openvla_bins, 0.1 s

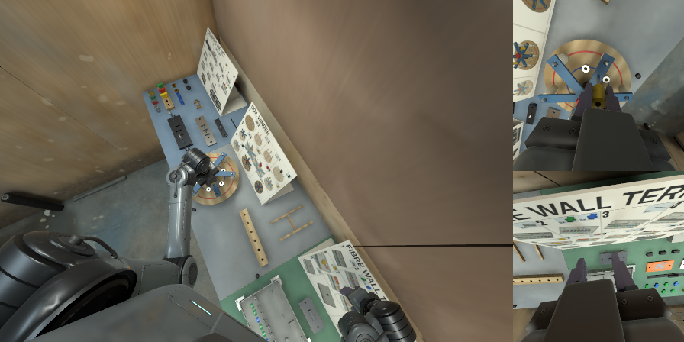R 313 429 626, 0 37 93, 52 79 -32, 46. L -201 44 828, 0 38 93, -71 65 -26, 23. Base. Head 29 68. Camera 969, 0 -38 -93

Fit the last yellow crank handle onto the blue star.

128 128 128 128 128 128 125 128 128 129 128 128 128 0 128 128 128 128 128
